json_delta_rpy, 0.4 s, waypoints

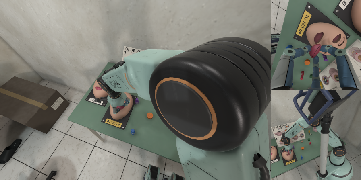R 299 410 124, 9 0 -100, 100 1 9, 28, tips 0 -23 146, 19 11 146, -19 11 145. Base. Camera 42 233 707, 55 18 -82, 31 -95 0

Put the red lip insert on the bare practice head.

{"arm": {"position": {"x": 1.1, "y": 26.4, "z": -28.6}, "rotation": {"roll": 0.5, "pitch": -0.1, "yaw": -1.8}, "grip": 0.09, "thumb": {"thumb_x": 0.0, "thumb_y": 4.0, "thumb_z": -1.5}, "index": {"index_x": -4.2, "index_y": -3.6, "index_z": -2.0}, "middle": {"middle_x": 4.2, "middle_y": -3.5, "middle_z": -2.0}}, "base": {"forward": 0.2, "left": 0.1, "turn_left": 0.0}}
